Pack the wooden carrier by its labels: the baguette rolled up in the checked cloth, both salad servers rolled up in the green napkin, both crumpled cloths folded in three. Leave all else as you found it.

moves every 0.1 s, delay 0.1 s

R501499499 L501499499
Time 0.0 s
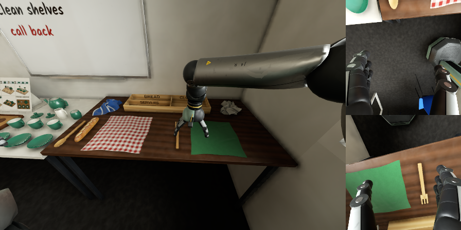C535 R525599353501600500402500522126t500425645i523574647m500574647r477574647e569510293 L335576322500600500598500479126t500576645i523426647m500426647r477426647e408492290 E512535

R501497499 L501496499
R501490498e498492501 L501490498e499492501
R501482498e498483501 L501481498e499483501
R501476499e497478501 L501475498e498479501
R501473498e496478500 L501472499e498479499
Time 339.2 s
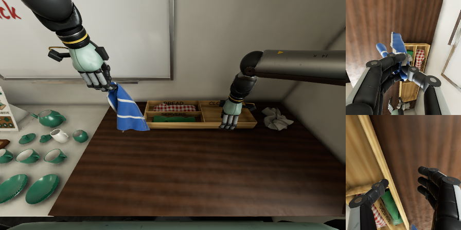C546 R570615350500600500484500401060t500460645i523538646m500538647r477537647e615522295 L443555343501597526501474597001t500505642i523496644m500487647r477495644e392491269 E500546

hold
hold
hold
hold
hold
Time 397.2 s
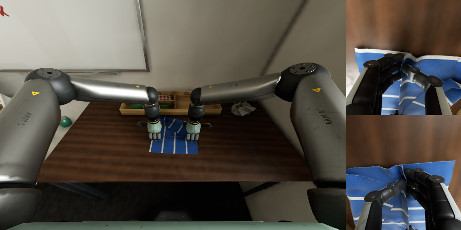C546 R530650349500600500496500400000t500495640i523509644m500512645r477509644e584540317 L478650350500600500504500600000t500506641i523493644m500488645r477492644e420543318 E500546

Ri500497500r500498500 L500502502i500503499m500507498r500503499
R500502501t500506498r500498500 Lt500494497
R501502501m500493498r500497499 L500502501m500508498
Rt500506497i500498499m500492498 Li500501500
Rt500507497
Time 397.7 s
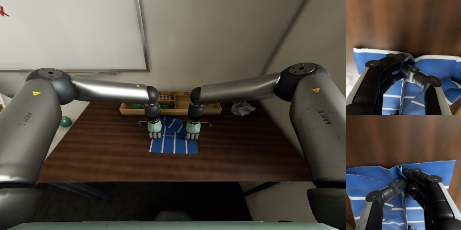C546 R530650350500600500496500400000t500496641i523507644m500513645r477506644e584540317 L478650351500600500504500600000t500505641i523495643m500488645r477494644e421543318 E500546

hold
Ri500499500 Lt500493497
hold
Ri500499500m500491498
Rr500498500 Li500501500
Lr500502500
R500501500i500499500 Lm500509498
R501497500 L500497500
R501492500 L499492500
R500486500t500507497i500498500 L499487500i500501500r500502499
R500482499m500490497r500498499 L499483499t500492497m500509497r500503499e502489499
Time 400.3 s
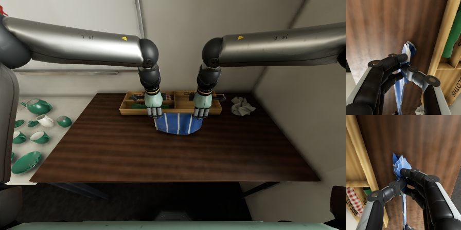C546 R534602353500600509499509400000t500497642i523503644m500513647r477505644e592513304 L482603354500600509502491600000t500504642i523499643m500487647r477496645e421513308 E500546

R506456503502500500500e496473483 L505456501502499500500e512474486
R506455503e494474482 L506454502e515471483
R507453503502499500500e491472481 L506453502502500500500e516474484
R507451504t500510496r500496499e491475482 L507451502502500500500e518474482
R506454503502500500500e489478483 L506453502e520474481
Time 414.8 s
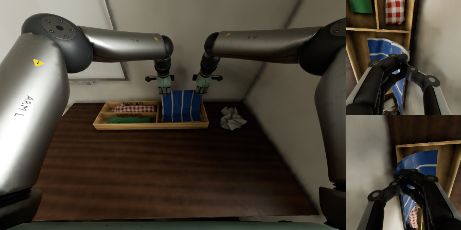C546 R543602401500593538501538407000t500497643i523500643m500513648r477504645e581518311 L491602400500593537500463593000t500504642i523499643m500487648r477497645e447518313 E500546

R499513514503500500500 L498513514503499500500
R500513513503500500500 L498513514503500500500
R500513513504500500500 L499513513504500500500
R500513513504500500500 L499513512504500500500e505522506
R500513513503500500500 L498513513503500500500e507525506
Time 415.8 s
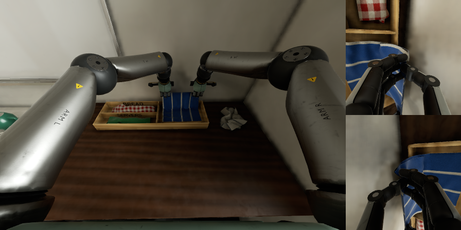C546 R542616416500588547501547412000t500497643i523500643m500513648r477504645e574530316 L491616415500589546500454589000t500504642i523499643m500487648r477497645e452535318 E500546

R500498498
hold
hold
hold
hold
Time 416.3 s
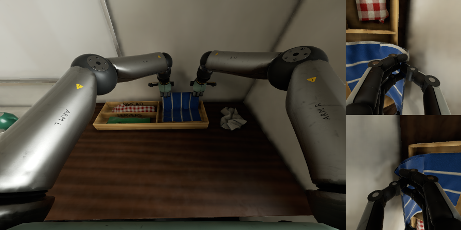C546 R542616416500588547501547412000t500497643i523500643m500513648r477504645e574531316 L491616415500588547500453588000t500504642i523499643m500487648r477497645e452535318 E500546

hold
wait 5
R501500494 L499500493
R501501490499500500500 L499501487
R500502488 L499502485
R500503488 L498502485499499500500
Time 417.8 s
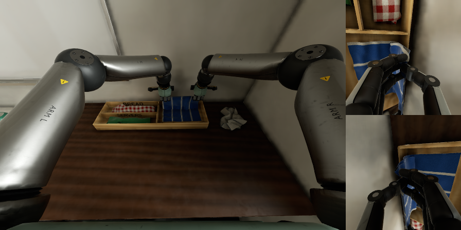C546 R542620408500589545501545411000t500497643i523500643m500513648r477504645e580529315 L491620406499589545499455589000t500504642i523499643m500487648r477497645e444532318 E500546

R501508488498500500500 L499508487
R501509489 L499509488499500500500
R500509488499500500500 L499510489499500500500
R500510488499501500500 L499510489498500499500
R500510488498500500500 L498510488
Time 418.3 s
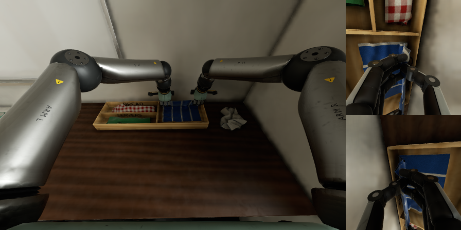C546 R543624403500590543501543410000t500497643i523500643m500513648r477504645e583530314 L491624401499590543499457590000t500504642i523499643m500487648r477497645e442533318 E500546

R500510488498500500500 L498510488498500500500
R500510488498500500500 L499510489
R501510489498500500500 L500510489498500500500
R501510489498500500500 L499510489498500500500
R501510489498500500500 L499510488498500500500
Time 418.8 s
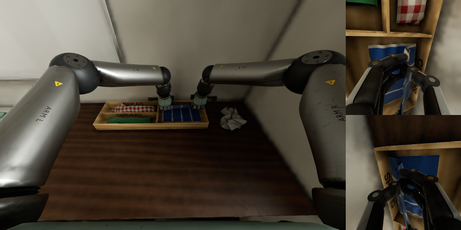C546 R543630397500592540501540408000t500497643i523500643m500513648r477504645e585532315 L491630395500591540499460591000t500504642i523499643m500487648r477497645e440535319 E500546

R500510489498500500500 L499510489498500500500
R500510489497500500500 L499510489497500500500
R500510489e497504502 L498509489497500500500
R501509489498500500500m500486495 L499509489498500500500
R500508490497500500500 L499509490498500500500
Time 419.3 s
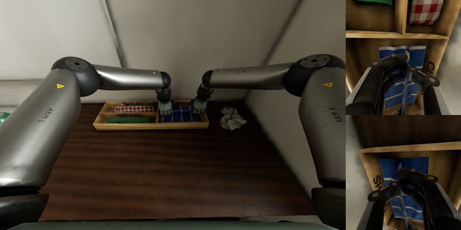C546 R543636392500593537501537407000t500497643i523500643m500513648r477504645e586534315 L491636390500593536499464593000t500504642i523499643m500487648r477497645e439537319 E500546

R500508490 L499508491498500500500e503504501
R500508491498500500500 L498508491498500500500e503503501
R501507491 L499507491498500500500
R500507492499500500500 L499506492
R500506492498500500500 L499506492499500500500
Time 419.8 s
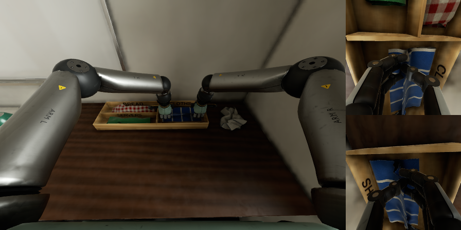C546 R543641387499594533501533406000t500497643i523500643m500513648r477504645e587536315 L491641385500595533499467595000t500504642i523499643m500487648r477497645e439539320 E500546

R500505493 L499505493498500500500
R500503495 L499503495
hold
hold
hold
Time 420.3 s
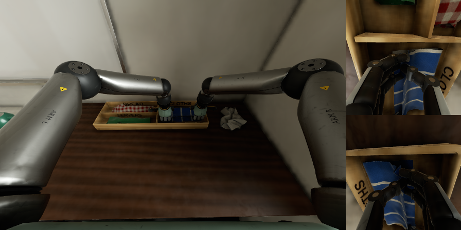C546 R543643385499595531501531405000t500497643i523500643m500513648r477504645e587537315 L491643383500595531500469595000t500504642i523499643m500487648r477497645e438540320 E500546

hold
R500500496499500500500 L498500497
R500500494 L499500495
R500500494499500500500 L499500494499500500500
R500499496499501500500m500487495 L499499496
Rt500504497i500505501m500491496r500501499 L499499497499500500500t500497498i500496502m500508497r500498500
R500498498499500500500t500491501i500513503m500500498r500509501 L499499497499500500500t500509501i500487503m500500498r500490501
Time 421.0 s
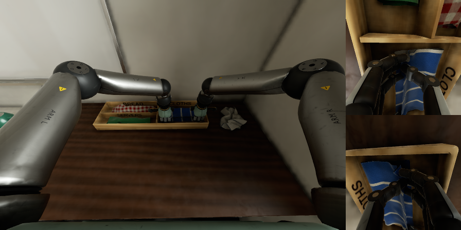C546 R543643384499595530501530405000t500497643i523500643m500513648r477504645e587537315 L491643382500595530499470595000t500504642i523499643m500487648r477497645e438540320 E500546

Rt500482502i500518503m500506499r500515502 L499498497499500500500t500517503i500482504m500494499r500484502
R500497499499500500500t500481503i500516503m500508499r500515502 L499497498499500500500t500518503i500484502m500492499r500485501
R499496499i500510501r500510501 L500497498m500489500r500489501
R499495499499500500500t500497501i500501500m500499500r500501500 L501496498t500503501i500499500m500496500r500497501
R499494498t500498500i500501500m500501500r500501500 L501495496t500502500i500498500m500495500r500495501
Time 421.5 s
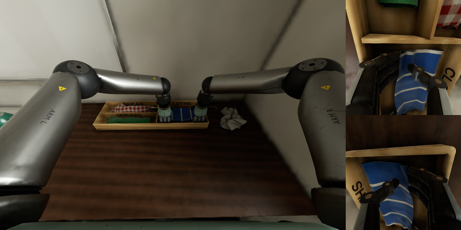C546 R543643384500596528501528404021t500481645i523518647m500519647r477519647e587536315 L490643382500596528499472596019t500519645i523482646m500482646r477483646e438539320 E500546

R499492498t500496500i500504500m500504500r500503500 L501492496500500500500t500504500i500495500m500491500r500492500
R499490497t500492500i500508500m500508500r500507500 L500490496t500508500i500492500m500487500r500490500
R500488496t500499500i500501500m500501500r500501500 L500488496t500502500i500498500m500494501r500498500
R500487495499500500500t500498500i500502500m500502500r500502500 L500488495499500500500t500503500i500497500m500493501r500498500
R500486494498500499500t500496500i500504500m500504500r500504500 L500486494498500500500t500505500i500496500m500492501r500497500
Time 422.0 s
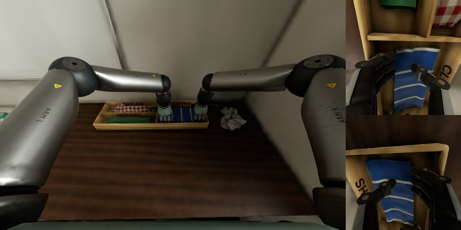C546 R543639383499596528501528404031t500475645i523524647m500524647r477523647e588534314 L491639381499596528499472596033t500525645i523476646m500474646r477474647e437537319 E500546

R499485493498500499500t500492500i500508500m500508500r500508500 L500484493498500500500t500509500i500492500m500488500r500493500
R499483491498500500500t500499500i500501500m500501500r500501500 L499483491498500500500t500502500i500498500m500499500r500499500
R500480490497500500500t500498500i500502500m500501500r500502500 L499481490497500500500t500503500i500497500m500502500r500498500
R500477489495500500500t500496500i500503500m500503500r500503500 L500477490496500499500t500505500i500495500m500501500r500496500
R499474488495500500500t500492500i500508500m500508500r500508500e496484496 L500474488495500500500t500508500i500492500m500496500r500492500
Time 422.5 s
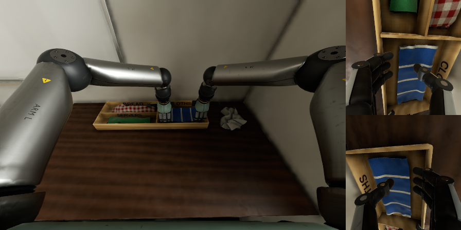C546 R543630379500597524501524403037t500472645i523527647m500527647r477527647e589529312 L491630377499597524499476597045t500530645i523472646m500467647r477471647e436532318 E500546

R500471488495500500500t500491500i500509500m500509500r500509500 L499471488495500500500t500508500
R500467486495500500500 L500467486495500500500
R500467486495500500500 L500467486495500500500t500503500e502480493
R500479490 L500479490e503488496
R500493496 Li500499500e503497499
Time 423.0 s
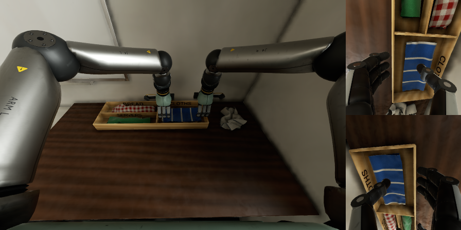C546 R543615373500599515501515401054t500463645i523536647m500536647r477536647e590519308 L491615371500599515499485599056t500538645i523464646m500464647r477464647e435522315 E500546

hold
hold
R514500499499502500500
R529499498498505500500
R537500499498506500500 L500498498
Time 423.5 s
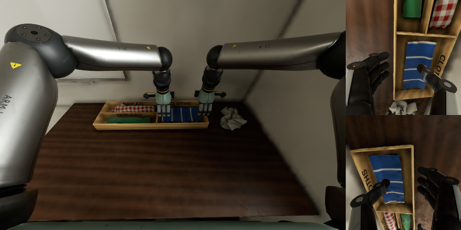C546 R545613372500599513500513401056t500463645i523536647m500536647r477536647e591518307 L491613370500599514499486599056t500538645i523464646m500464647r477464647e435521314 E500546

R537501499497506500500
R535501499497506500500
R534500500498506500500
R535500499498506500500e511502495
R534501499497506501500e508502496
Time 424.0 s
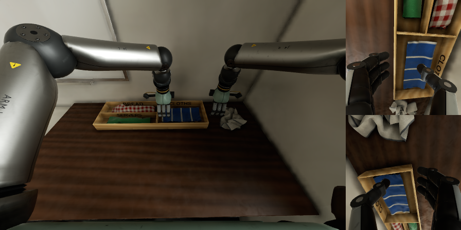C546 R567614372501600508487508401056t500463645i523536647m500536647r477536647e602520303 L491613370500599514499486599056t500538645i523464646m500464647r477464647e435521314 E500546

R534501499497506501500
R535501499497506500500
R535500500498506500500
R535500500498506500500
R534501499498506500500
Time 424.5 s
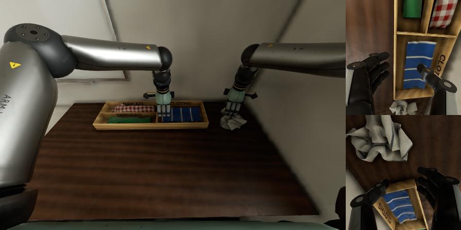C546 R584615372500600503477503403056t500463645i523536647m500536647r477536647e606521301 L491613370500599514499486599056t500538645i523464646m500464647r477464647e435521314 E500546

R531501498498505500500
R520500499498503500500
hold
R498498499500500499500
hold
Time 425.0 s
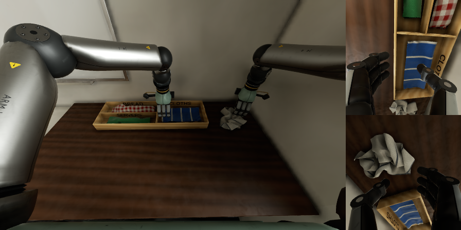C546 R597616372499600500470499405056t500463645i523536647m500536647r477536647e608523300 L490613370500599514499486599056t500538645i523464646m500464647r477464647e434521314 E500546

R498499498501501499500t500502500i500498500m500498500r500498500
R496503494506505497500t500506500i500495500m500495500r500495500
R492506490511508496500t500509500i500491500m500491500r500491500
R490507488513510495500t500511500i500489500m500489500r500489500
R490507488514510495500t500503499i500499500m500499500r500499500e521511486
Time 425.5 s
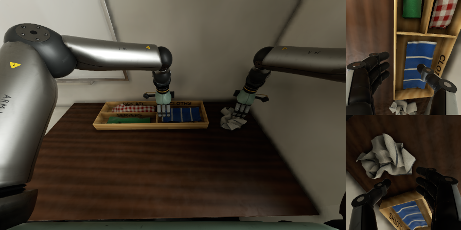C546 R595617370504600508464509407048t500466645i523532647m500532647r477532647e614524296 L491613370500599514499486599056t500538645i523464646m500464647r477464647e435521314 E500546

R490507490514510495500t500508498i500496499m500496499r500496499
R491509491514510495500t500503500i500498500m500498500r500498500
R491510492513510495500t500501500i500499500m500499500r500499500
R492510491513510495500t500506499i500496500m500496500r500496500
R494509492514510495500t500501500i500499500m500499500r500499500
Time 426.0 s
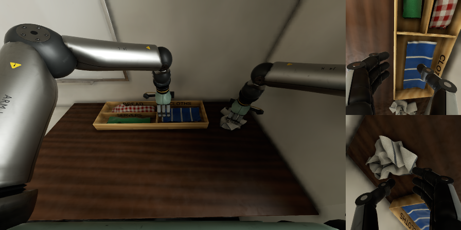C546 R591622366517594531450535421034t500474645i523526646m500526646r477526647e622528290 L490613370500599514499486599056t500538645i523464646m500464647r477464647e434521315 E500546

R494510493514511495500t500501500
R494511494513511495500t500506498i500496499m500496499r500496499
R495511494513510495500t500499500i500499500m500499500r500499500
R496511495514510495500t500502500i500499500m500499500r500499500
R496511496514510494500t500497502
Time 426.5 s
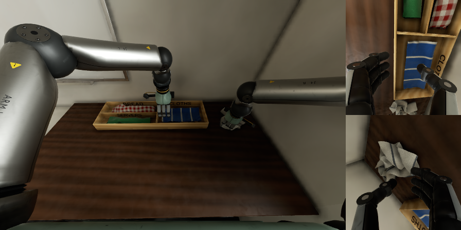C546 R589628364532581549441557443027t500478644i523523646m500523646r477523646e618531295 L491613370500599514499486599056t500538645i523464646m500464647r477464647e435521315 E500546

R496511497514511494500t500498501
R497511497512510495500e468511526
R498511498508506497500e477511518
R499511499e489509509
R501511499e496508504
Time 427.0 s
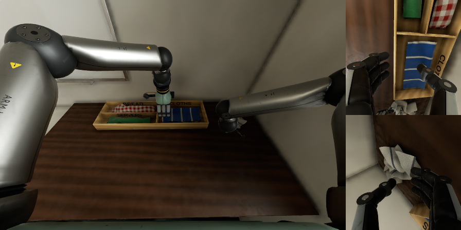C546 R588634363548565559439573468030t500476645i523523646m500523646r477523646e605537307 L491613370500599514499486599056t500538645i523464646m500464647r477464647e435521314 E500546

R501511500e499508502
R502512501e499508502
R502513501
R502513501
R502511502
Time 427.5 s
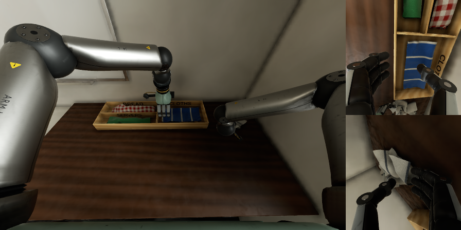C546 R589641363548565559439573468030t500476645i523523646m500523646r477523646e604541308 L491613370500599514499486599056t500538645i523464646m500464647r477464647e435521314 E500546

R502507501
hold
hold
hold
hold
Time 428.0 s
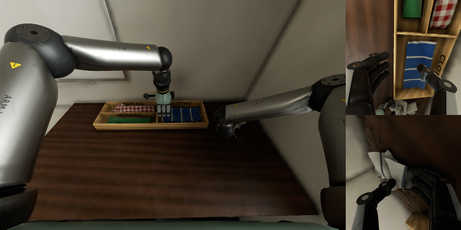C546 R590644364548565559439573469030t500476645i523523646m500523646r477523646e604543308 L491613370500599514499486599056t500538645i523464646m500464647r477464647e435521314 E500546

R499498499
R498498499
hold
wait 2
R502499501
R506499504
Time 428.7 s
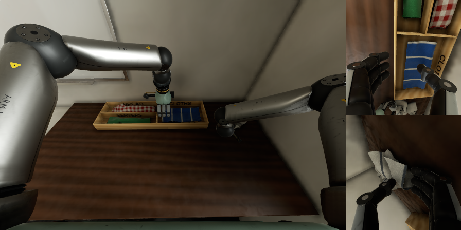C546 R589644364548565559439573468030t500476645i523523646m500523646r477523646e604543308 L491613370500599514499486599056t500538645i523464646m500464647r477464647e435521314 E500546

R508499506
R507500506e511506493
R509499507e515510491
R511498509e516510489
R510498509e513509491
